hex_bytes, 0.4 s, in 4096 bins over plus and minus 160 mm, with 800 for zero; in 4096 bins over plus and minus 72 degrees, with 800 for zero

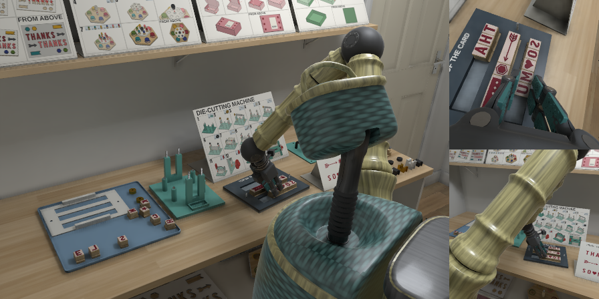R 210 864 1410, 41 85 34, 65 0 -76, 26. Camera 914, 1 45 89, 100 -3 0

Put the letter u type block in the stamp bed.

800800800800800800AE0
